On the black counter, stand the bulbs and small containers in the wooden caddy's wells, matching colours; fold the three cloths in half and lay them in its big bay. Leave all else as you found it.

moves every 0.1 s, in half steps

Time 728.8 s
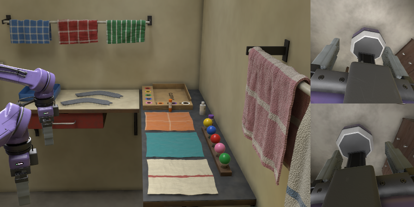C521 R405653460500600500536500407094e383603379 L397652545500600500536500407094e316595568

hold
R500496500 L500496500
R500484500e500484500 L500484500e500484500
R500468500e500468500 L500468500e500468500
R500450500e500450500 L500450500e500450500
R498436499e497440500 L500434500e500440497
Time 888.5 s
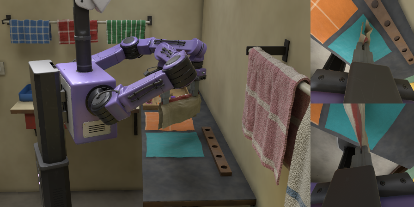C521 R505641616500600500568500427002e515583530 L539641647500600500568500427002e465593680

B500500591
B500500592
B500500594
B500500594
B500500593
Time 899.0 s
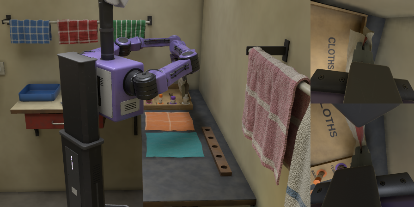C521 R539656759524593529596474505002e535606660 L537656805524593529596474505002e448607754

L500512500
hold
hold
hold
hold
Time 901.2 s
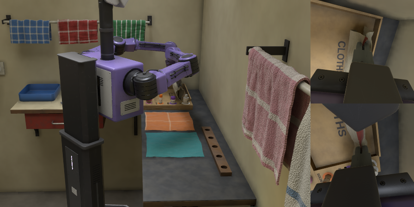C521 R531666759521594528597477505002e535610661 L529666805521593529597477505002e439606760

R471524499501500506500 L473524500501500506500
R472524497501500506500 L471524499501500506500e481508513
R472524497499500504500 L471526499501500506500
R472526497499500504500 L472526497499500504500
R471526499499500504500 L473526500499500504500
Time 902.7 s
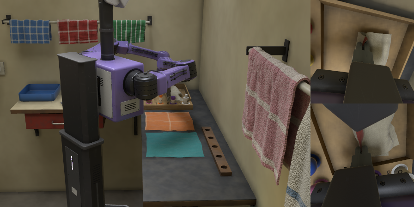C521 R515681758512595528599486505002e533616663 L513681804512595529599486505002e427608766

R474524498499500504500 L474524498499500504500
R474524498499500504500 L476524499499500504500
R477520498499500504500 L478522499499500504500e488512506
R481516499 L481516499
R486512499500500503500 L486512499500500503500
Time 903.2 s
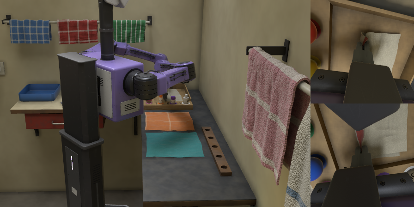C521 R510685758509596528599489505002e532618664 L508686804510595528599489505002e425609767

hold
hold
hold
hold
R498502499 L497502500
R496502499499500502500 L496502499
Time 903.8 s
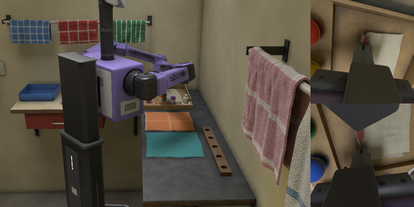C521 R509686758509596528599490505002e531619665 L507686804509595529599489505002e424610767

R494504498 L493504500500500503500
R491504498499500504512 L491504498499500504512
R488504499499500504500 L488504499498500506500
R486502499500500507512 L486504499498500506519
R484500498 L484502498500500507500
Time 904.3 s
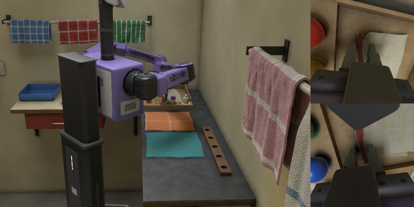C521 R507687758506596528600493505026e531619665 L505687804506596528600492505026e424610767

R481500499500500507500 L483500500500500507500
R484500498 L484498498500500507500
R486498499501500506500 L486498499
R488498499 L488498499499500504500
R490498500499500504500
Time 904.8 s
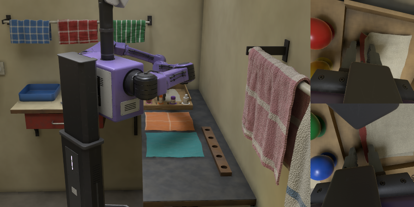C521 R504687758503596528600496505026e531620665 L502687804502596528600496505026e423609767

L496498499
hold
hold
hold
R501490498e505502496 L500490500499500502500
R503480500502500501500 L503480500500500503500
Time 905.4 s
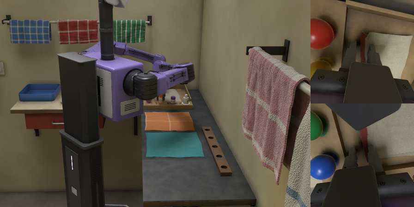C521 R504687758501596527600497505026e531620665 L501687804502596528600497505026e423609767

R507462498502500504500 L506462499499500504500
R512450494501500506500 L511448495501500506500
R522438484 L521438485e520476490
R530434472 L532434474499500504500e525476486
R541432461 L542432464e532478484
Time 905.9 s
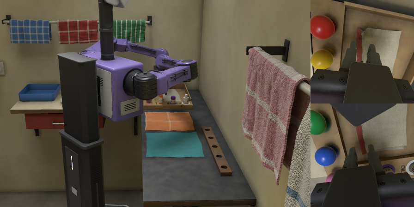C521 R507676755499596528600499505026e534616662 L505676802499596527600500505026e426605766

R545434456499502502500 L546434457
R544438450e542468449 L547438453
R537444450497504500500e536472454 L543444452497502500500
R519458450496508499500 L531456451496508499500
R499470450493514500522 L520468453493514500522
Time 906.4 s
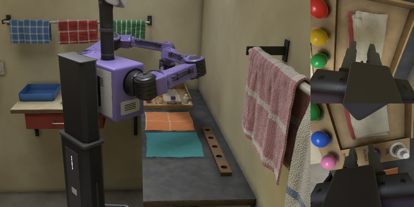C521 R514665746499596527600500502026e542609653 L513665792499597526600500503026e432600762

R481484451490518500500 L509484450490518500500
R468492452487520501500 L501492451489520502500
R464496451487522501500e496472495 L499496450487522501500
R462498450487524501500e494474498 L498496449487522501500
R461498452486524502500 L499498447487524501500
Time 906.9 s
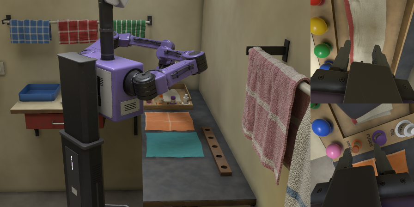C521 R508664736502598520599500488048e543603650 L513664783502598519599500489048e430598762

R461496452486524502500 L497498446487524501500
R463498453486522502500 L499498447488524503500
R461498454486522502500 L497498446488522503500e495504504
R461498454488522503500 L497498446488522503500e498504503
R461498454488522503500 L497498443488522503500e496508505
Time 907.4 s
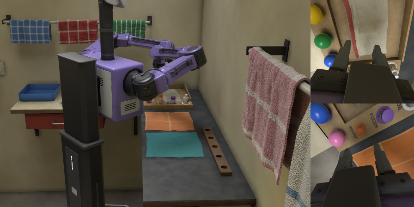C521 R500663727503599510596500473048e541597650 L513663772502599510596500473048e428598763

R461498454488524503500 L499498444488524503500e499504502
R463498456488522503500 L496498445486524505500
R465498460489522505500e493484500 L498498449488522503500
R469498465489518505500e496488499 L497498453489518505500
R474498471492516504500 L498498462492514504500
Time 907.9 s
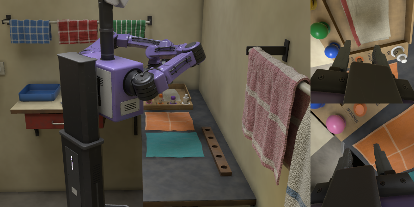C521 R494663720501600503591500459048e539593650 L512663762501600502591500460048e428599763

R481498479493512502500 L500498470495512504500
R488500486
L500500490
hold
hold
hold
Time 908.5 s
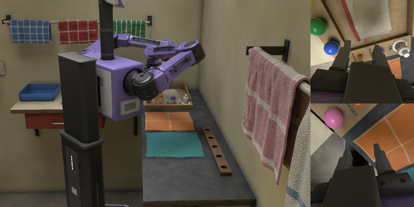C521 R492663717501600500590500455048e538592650 L512663759499600500590501456048e429599763

hold
B499500495
B497500487
B495500476
L501498496 B493500467
R502498497 B490500457
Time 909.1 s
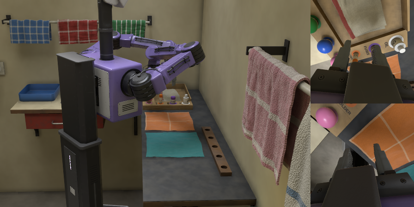C521 R494663714501600500588499452048e537592643 L516663755500600500588501452048e434599762

L502498497 B488501449
B487501440
R500500497 B486501434
L501500498 B484501428
L501500498 B482501423
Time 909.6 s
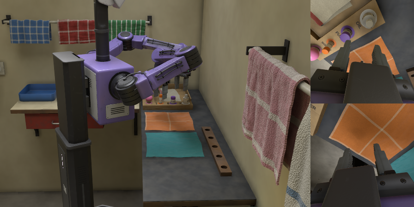C521 R503663694501600500575500434048e530592616 L534663729499600501575501434048e454598754

B481501418
R500498497500502500500 B481502414
B480502412
B480502411
B480502413
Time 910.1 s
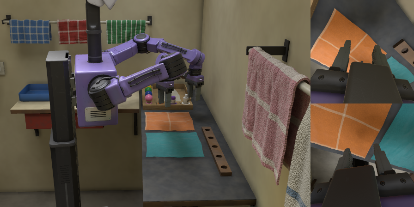C521 R507663664501600500551500414048e510592582 L547663689500600501552501415048e478598736

B481502413
B481502416
B482502420
B483501425
R499500502 B484501431
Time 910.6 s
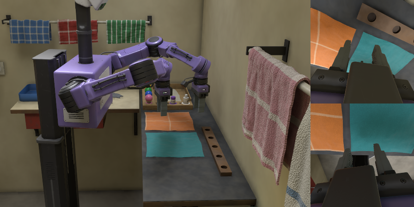C521 R503663636501600500524500403048e482592557 L548663648500600501525501403048e496598713

B486501437
B487501443
B489501452
L500500503 B491501461
R500500503500498500500 B494501470
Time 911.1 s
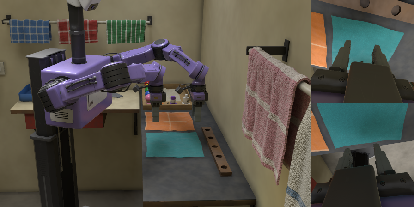C521 R495663619501600500505500400048e460592545 L542663622500600501506501400048e503598696

B496501480
B498500490
R500500503 L500500503
L500500503
hold
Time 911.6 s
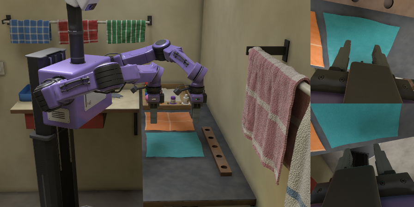C521 R494663616501600500503500400048e456592543 L540663618500600501503501400048e504598693

hold
hold
R500512500 L500512500
R500526500 L500526500
R500548500 L500546500
R500562500e514534501 L500562500
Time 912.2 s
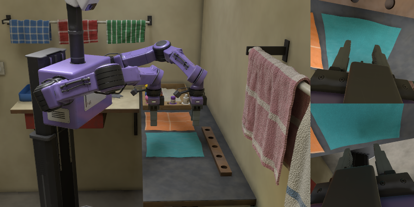C521 R494667617501600500503500400048e456593544 L540667618500600501503501400048e505599693

R502574501 L500574500
R502578501 L502578501e509540502
R502578501 L502580501
R500578500 L502578501
R500570500e514544505 L500572500
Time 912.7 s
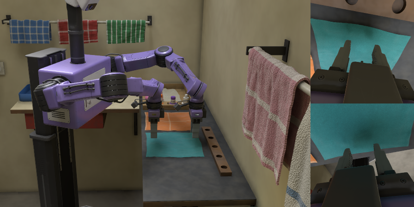C521 R494682617500600500503500400048e459601545 L541682618500600501503501400048e507606692

R500562500e510540500 L500564500
R500550500e509534502 L500550500
R502538501 L500538500498500499500
R500524500 L500524500
hold
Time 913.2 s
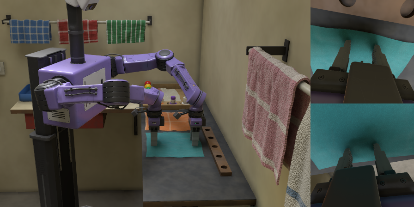C521 R494691617500600500502500400048e461607545 L541691618500600500503500400048e507611691

hold
R500500500
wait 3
R500502500 L500502500
R500506500 L500504500
R500508500 L500508500
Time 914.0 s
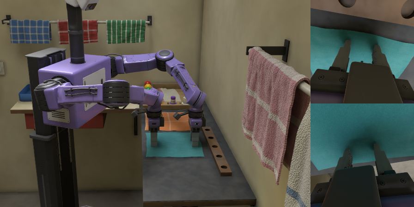C521 R494691617501600500502500400048e461607545 L541691618500600500503500400048e507611691

R500508500 L500508500
R500508500 L498508499
R500508500 L498508499
R500508500 L498508499
R500508500502500501492 L500510500500500500493
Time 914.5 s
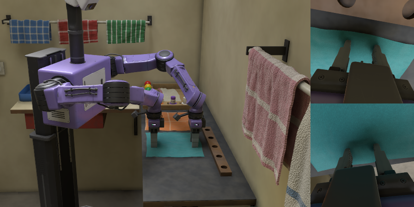C521 R494692617501600500503500400046e461607546 L541692618501600500503500400045e507612691

hold
R500506497
L500508500
R500506500500500500496 L499508502500500503494
hold
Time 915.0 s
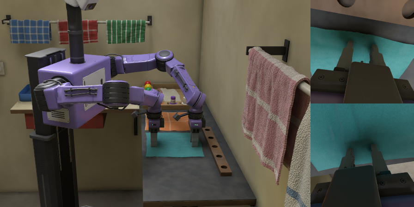C521 R494692617500600500502500400038e461608545 L541692618500600500503500400037e507612690

L499506502
R500506500
R500506500500500500493 L500508500500500500494
hold
R500504500 L500506500
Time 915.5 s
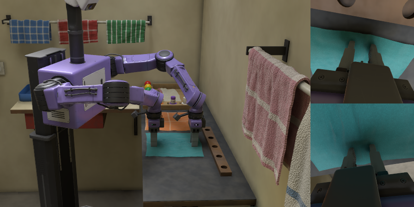C521 R494692617501600500502500400032e461608545 L541692618500600500503500400032e507612690

hold
R500506500500500500495 L500508500500500500494
hold
hold
hold
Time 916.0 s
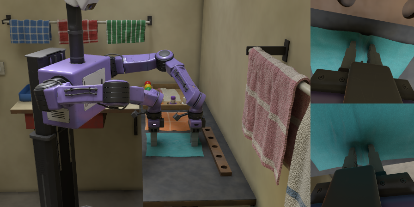C521 R494692617501600500502500400028e461607546 L541692618501600500503500400027e507612691

R501506498499500502493 L502506501502500501494
hold
L500508500
hold
R500506497500500500495 L502508501500500500494
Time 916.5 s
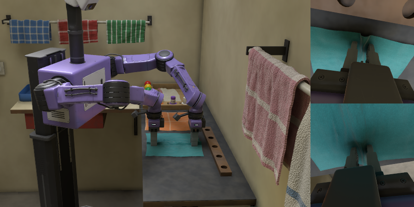C521 R494692617500600500502500400017e461607546 L540692618501600500503500400017e507612690

hold
hold
hold
R501506498500500500494 L502508501500500500494
hold
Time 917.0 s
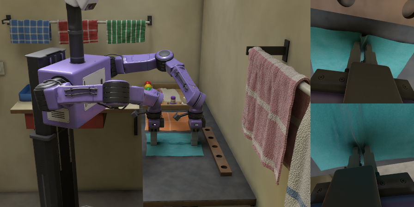C521 R494692617500600500502500400012e461607546 L540692618501600500503500400012e507612690

hold
R501508498
R501506498500500500494 L502506501502500501495
R501506498500500500494
L502508501502500501497
hold
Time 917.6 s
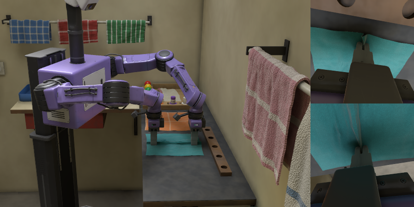C521 R494692617501600500502500400003e461607546 L541692618500600500503500400002e507611690

hold
hold
L500508500500500500497
R501508498
hold
R501506498
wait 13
R501508498
hold
R501506498
hold
hold
hold
hold
hold
hold
hold
hold
hold
hold
hold
R501508498
hold
R501506498
hold
hold
hold
hold
hold
hold
hold
hold
R501508498
hold
R501506498
hold
hold
hold
R501506498500500500497
hold
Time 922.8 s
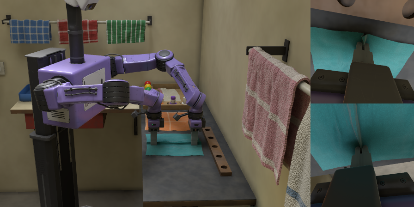C521 R494692617500600500502500400002e461607546 L541692618501600500503500400002e507611690

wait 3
R501498498 L502500501
R501490498 L502490501
R501474498 L502476501
R500460500 L500460500
R497450500e492476494 L497450500
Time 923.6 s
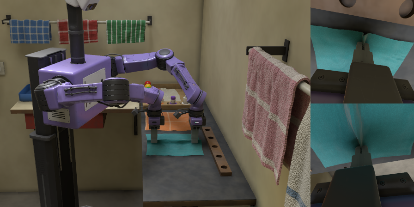C521 R494689617501600500502500400002e461605545 L541689618500600500503500400002e507610691

R497448500 L497448500
R499448502 L500448500
R501448498499500502500 L502450501e496480505
R500448500 L502448501e496482505
R500448500 L500448500
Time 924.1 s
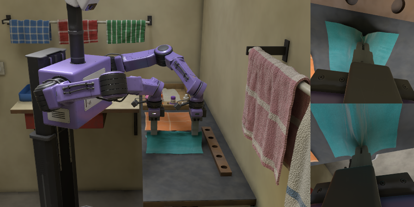C521 R494678617500600500502500400002e459600545 L541679618500600500503500400002e506605692

R500448500 L500446500
R500448500e489476495 L500448500
R500448500e491478496 L500448500
R500450500 L500448500
R500448500 L500448500
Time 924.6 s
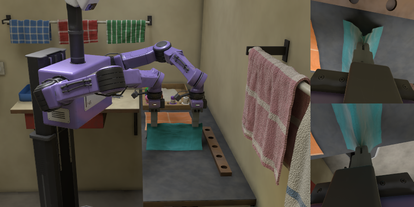C521 R494668617500600500502500400002e457595544 L541668618500600500503500400002e505600693

R500448500 L500448500
R498448499 L500448500e494482501
R500448500 L498448499
R500448500e488480499 L500448500
R499448502e490480500 L500448500
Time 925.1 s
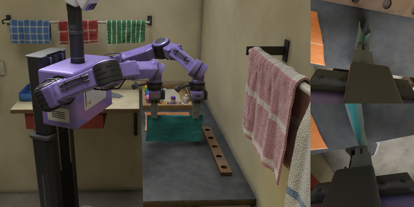C521 R494658617500600500502500400002e455589544 L541658618500600500503500400002e504596693

R500448500e490482500 L500448500
R500448500 L500448500
R500448500 L500448500
R498448499 L500448500
R498448499 L498448499
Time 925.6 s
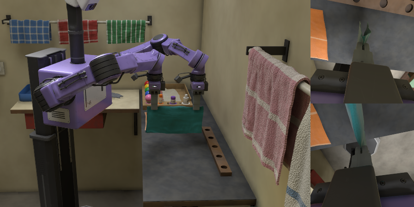C521 R494648617500600500502500400002e452585545 L541648618500600500503500400002e502592692

R500448500 L500448500
R499452502e490484503 L500452500e494486495
R499458502 L500458500
R500468500 L500468500
R500476500 L500476500
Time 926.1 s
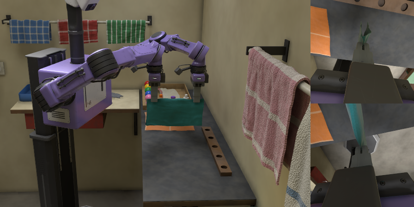C521 R494639617500600500502500400002e450581545 L541640618500600500503500400002e501588692

R500484500 L500484500
hold
hold
hold
hold
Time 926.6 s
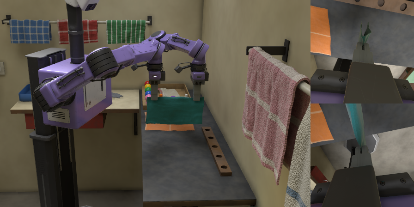C521 R494638617500600500502500400002e450580546 L541638618500600500503500400002e500587691

hold
hold
hold
hold
hold
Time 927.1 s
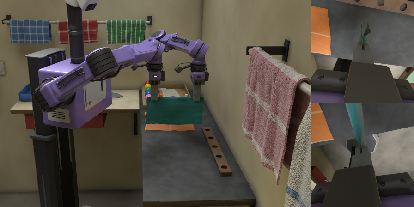C521 R494638617500600500502500400002e450580546 L541638618500600500503500400002e500587691

hold
hold
B500500502
B501500507
B503500516
